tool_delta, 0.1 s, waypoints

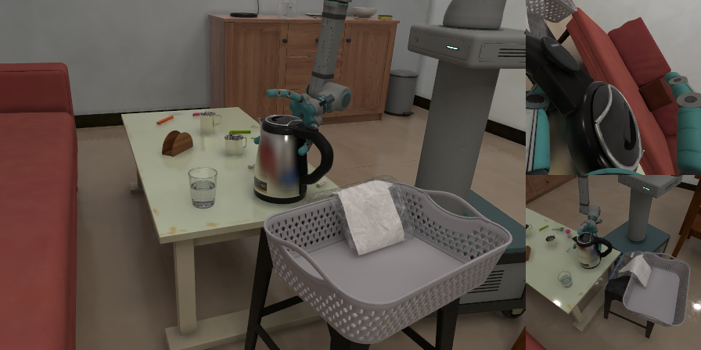R 54 371 1211, -70 19 -69, -69 -42 59, 184, tips 0 -106 179, 92 53 179, -92 50 180. Camera 988, 1 39 92, 100 -3 0

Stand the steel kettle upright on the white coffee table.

R497497498503497503499t500499500i500500500m501500500
